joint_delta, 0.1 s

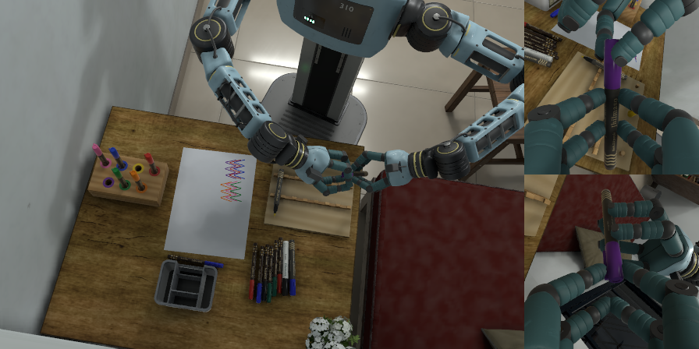R joints 86 1 -79 58 128 -59 -93, 490 207 218, -21 83 -52, -65 28 71, 10, tips 18 -11 128, 19 15 131, -19 3 127, -19 -6 127. L joints 74 91 -77 119 -47 51 -126, 440 228 167, 28 -76 -58, -78 -54 32, 7, tips 19 12 130, 19 -12 130, -19 -12 130, -19 11 130. Torso joints 575. Base. Camera 957 171 1235, -36 -13 -93, -44 90 4

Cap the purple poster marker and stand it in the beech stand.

R501504502502501496500490t500536471i500448445m500460453r500542453 L499497500501496497506503t501503500i500497500m500497500r500503500
